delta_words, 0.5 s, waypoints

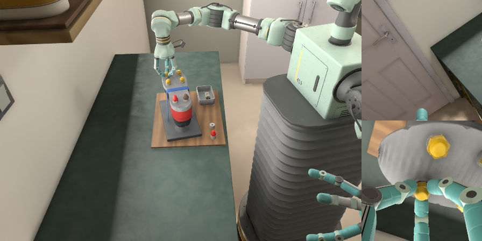R -107 712 1162, 0 100 0, -5 0 -100, 15, tips 0 -15 146, 13 8 146, -13 7 147. L 254 557 359, -96 7 27, 27 2 96, 142, tips 0 82 147, 71 -41 147, -71 -41 147. Base. Camera 927, -4 65 76, 100 6 0

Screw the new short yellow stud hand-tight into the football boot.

R up 1 cw 69 close 14t500511495i487492493m514491492 L right 0 B500501500
